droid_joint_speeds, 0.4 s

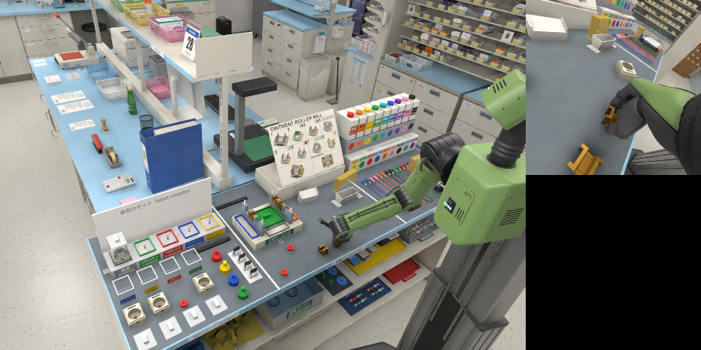R joints -19 25 90 -100 153, 197 -416 16, 9 -12 -99, -85 -53 -1, 20, tips 15 30 124, 24 65 125, 6 65 125, -10 41 62. Torso joints 931. Base. Camera 875 615 1209, -24 -77 -58, -96 26 5

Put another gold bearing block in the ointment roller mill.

[-0.01, 0.01, 0.04, -0.03, 0.00, 0.95, 0.000, 0.000, 0.000, 0.000, 0.000, 0.000, 0.000, 0.000, 0.000, 0.000, 0.000, -0.004, 0.000, 0.000, 0.000, 0.000]
